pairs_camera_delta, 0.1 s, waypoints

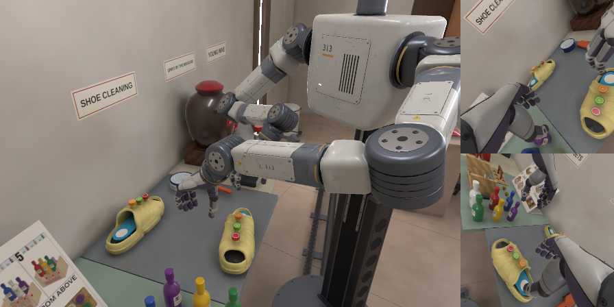R 64 91 929, 1 89 45, -95 16 -28, 70, tips 15 4 125, 21 89 125, 4 89 126, -13 89 122, -28 92 108. L -73 141 782, 1 89 45, 77 28 -58, 50, tips 15 -14 125, 21 -79 125, 4 -79 125, -13 -80 122, -28 -81 109. Base. Camera 1522, -1 -89 -45

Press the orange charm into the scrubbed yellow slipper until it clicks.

R: position x=+3 y=+0 z=-1 rotation rx=+0.0 ry=+0.6 rz=+0.0 grip=+1 thumb thumb_x=+0 thumb_y=-1 thumb_z=+0 index index_x=+0 index_y=+0 index_z=+0 middle middle_x=+0 middle_y=+0 middle_z=+0 ring ring_x=+0 ring_y=+0 ring_z=+0 little little_x=+0 little_y=+0 little_z=+0 | L: position x=-1 y=+1 z=+1 rotation rx=+0.0 ry=+0.4 rz=+0.1 grip=+1 thumb thumb_x=+0 thumb_y=+0 thumb_z=+0 index index_x=+0 index_y=-1 index_z=+1 middle middle_x=+0 middle_y=+0 middle_z=+0 ring ring_x=+0 ring_y=+0 ring_z=+0 little little_x=+0 little_y=+0 little_z=+0 | base forward=+0 left=+0 turn_left=+0.0
